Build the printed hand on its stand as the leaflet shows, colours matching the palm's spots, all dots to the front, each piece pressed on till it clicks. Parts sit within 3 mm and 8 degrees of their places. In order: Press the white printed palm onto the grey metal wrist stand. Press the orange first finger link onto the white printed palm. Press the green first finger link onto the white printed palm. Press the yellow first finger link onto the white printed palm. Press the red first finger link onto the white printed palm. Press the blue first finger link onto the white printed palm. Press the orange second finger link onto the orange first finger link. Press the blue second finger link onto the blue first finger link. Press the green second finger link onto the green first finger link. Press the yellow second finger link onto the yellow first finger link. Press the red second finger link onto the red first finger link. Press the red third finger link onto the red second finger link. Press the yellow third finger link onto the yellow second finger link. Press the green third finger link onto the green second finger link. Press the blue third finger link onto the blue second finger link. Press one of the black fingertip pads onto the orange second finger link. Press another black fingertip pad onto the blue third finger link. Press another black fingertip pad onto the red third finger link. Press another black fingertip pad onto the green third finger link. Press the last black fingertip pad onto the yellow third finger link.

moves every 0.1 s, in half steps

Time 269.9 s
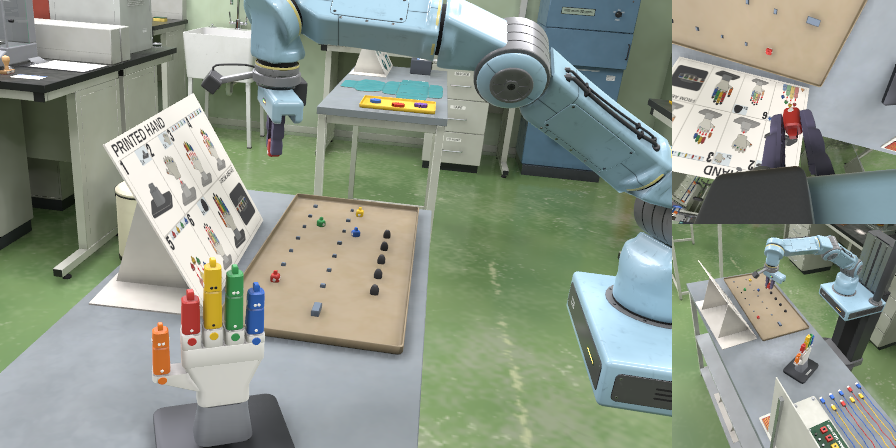C522 R483565495496599510530511405016e565528483

hold
hold
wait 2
R501500502
hold
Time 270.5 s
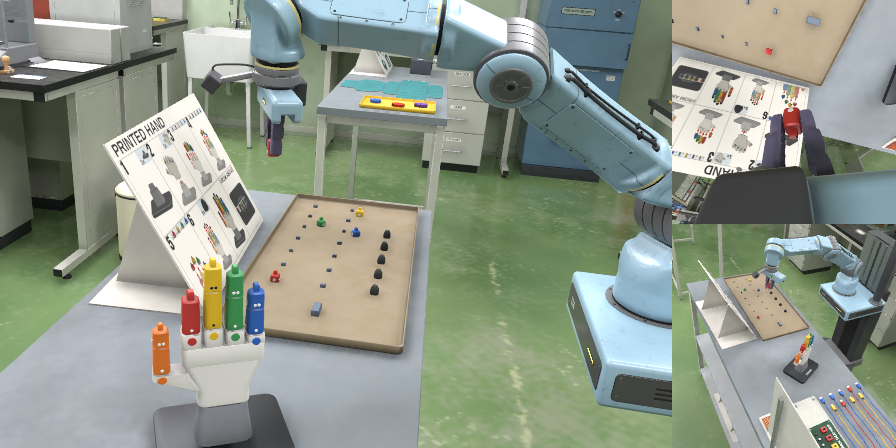C522 R483565496496599510530511405016e565528483

R501500502
hold
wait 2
B500503500
B500510500
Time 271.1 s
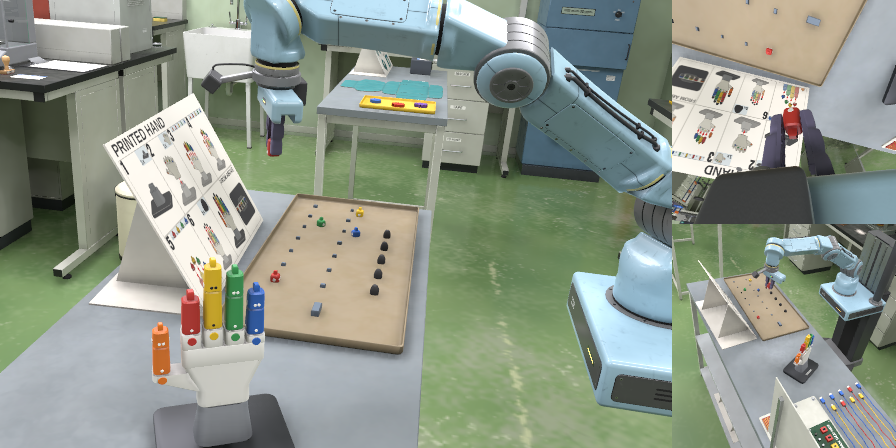C522 R483565495496599510530511405016e565528483

B499519500
B499529500
B500539500
B499547499
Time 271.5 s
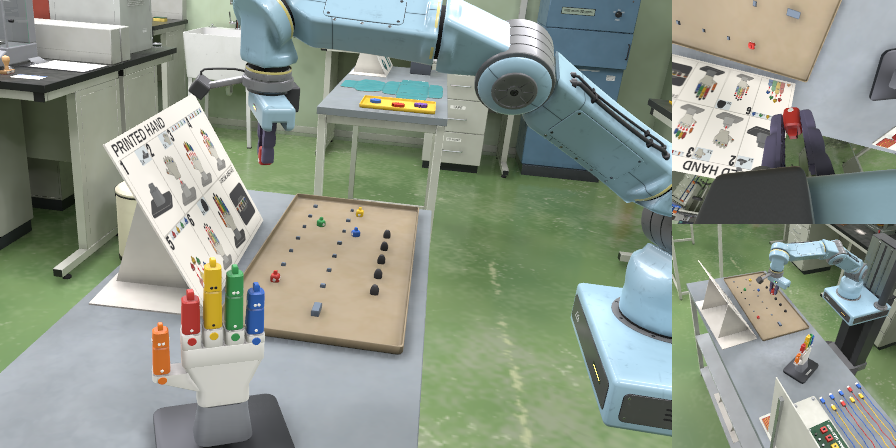C522 R480565481496599510530511405016e563528471

B498553499
B498557500
B499561500
B499563499
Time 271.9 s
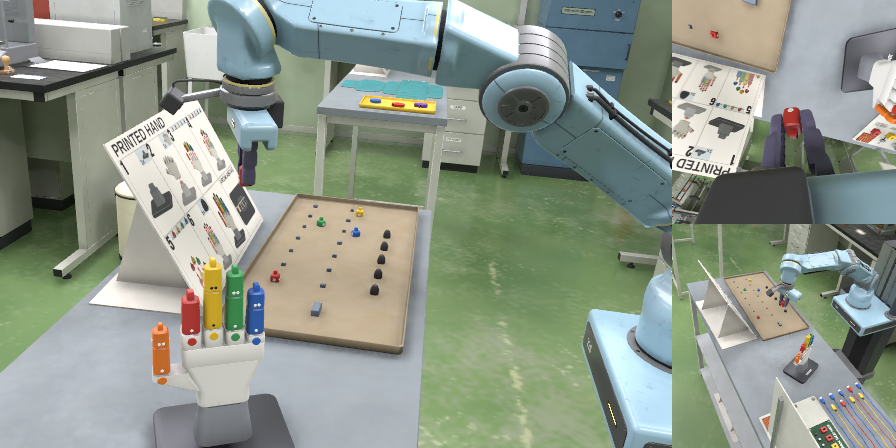C522 R476565455496599510530511405016e559528446

B498565499
B498563499
B499560500
B499554500
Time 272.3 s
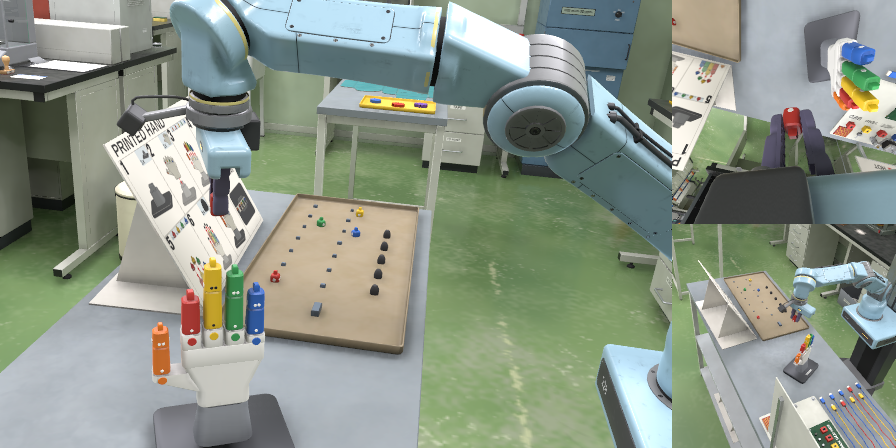C522 R472565428496599510530511405016e554528419

B498549499
B499543499
B499534500
B499525500
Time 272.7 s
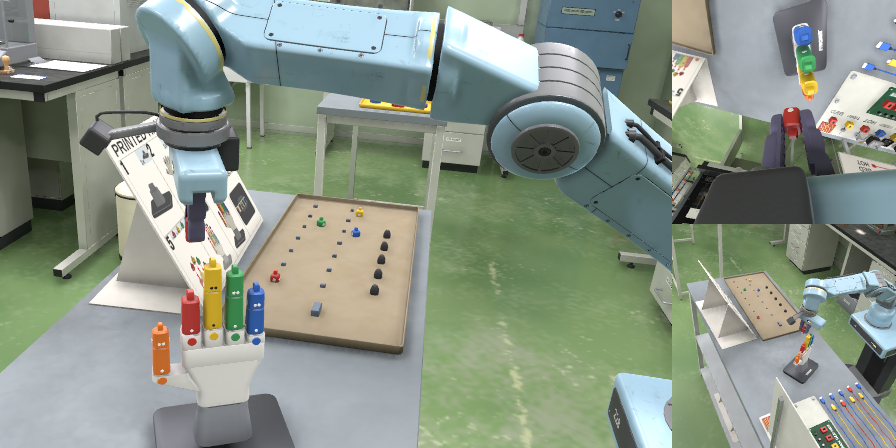C522 R470565411496599510530511405016e552528400

B500515500
hold
hold
hold
